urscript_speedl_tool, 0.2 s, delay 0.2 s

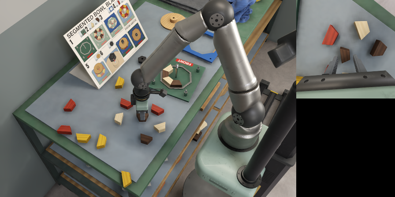R -33 1103 761, 0 100 0, 2 0 -100, 44. Camera 1162, -1 80 61, 100 1 0

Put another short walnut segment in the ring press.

speedl(in_tool([0.003, 0.001, 0.041, 0.00, 0.00, 0.00]), a=5)
rq_move(154)
